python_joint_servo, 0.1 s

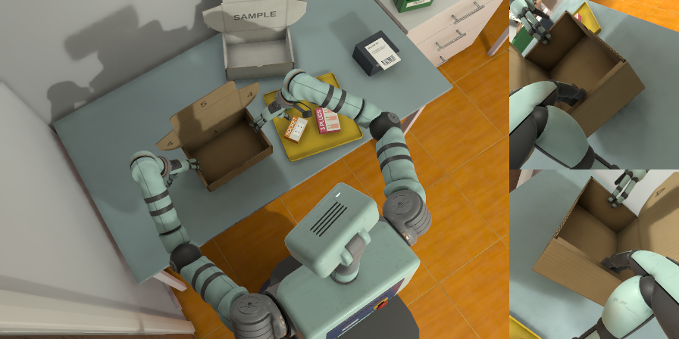R joints 67 47 -36 85 115 -97 -2, 573 -150 916, -3 -8 -100, 28 96 -8, 81, tips 12 -15 101, 19 97 100, 4 100 101. L joints 61 24 0 72 113 -141 -8, 586 187 895, 0 8 -100, -3 100 8, 81, tips 12 14 102, 19 -97 100, 2 -98 102. Torso joints 194. Base. Camera 46 227 2256, 30 -17 -94, -55 -84 -2
right.servo_j([1.175, 0.817, -0.631, 1.475, 2.009, -1.687, -0.041])
right.gripper.move(0.081)
right.move_thumb(0.012, -0.015, 0.101)
right.move_index(0.019, 0.097, 0.100)
right.move_middle(0.004, 0.100, 0.101)
left.servo_j([1.064, 0.424, -0.002, 1.251, 1.973, -2.455, -0.148])
left.gripper.move(0.081)
left.move_thumb(0.012, 0.014, 0.102)
left.move_index(0.019, -0.097, 0.100)
left.move_middle(0.002, -0.098, 0.102)
torso.move(0.194)
base.move(0.000, 0.000, 0.000)

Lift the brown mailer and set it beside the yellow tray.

right.servo_j([1.162, 0.833, -0.620, 1.477, 2.002, -1.682, -0.041])
right.gripper.move(0.080)
right.move_thumb(0.012, -0.015, 0.100)
right.move_index(0.014, 0.067, 0.106)
right.move_middle(0.001, 0.074, 0.104)
left.servo_j([1.059, 0.433, 0.007, 1.241, 1.966, -2.464, -0.163])
left.move_index(0.017, -0.061, 0.107)
left.move_middle(0.004, -0.072, 0.105)
